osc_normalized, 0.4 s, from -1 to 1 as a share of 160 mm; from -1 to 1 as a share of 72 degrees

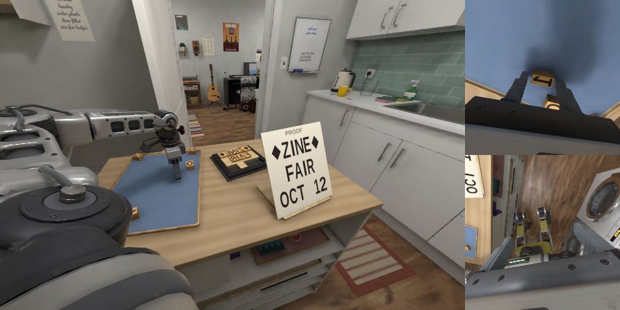R 300 -163 430, 0 0 -100, 0 -100 0, 110. L 297 570 35, 0 0 -100, 33 95 0, 52. Base. Head 45 32. Camera 103 63 414, 60 60 -52, 71 -71 0

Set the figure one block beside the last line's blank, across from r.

[0.000, 0.000, 0.000, 0.000, 0.000, 0.000, -1.00, 0.000, -0.001, -0.002, 0.000, 0.000, 0.000, 0.40, 0.000, 0.000, 0.000, 0.000, 0.000]
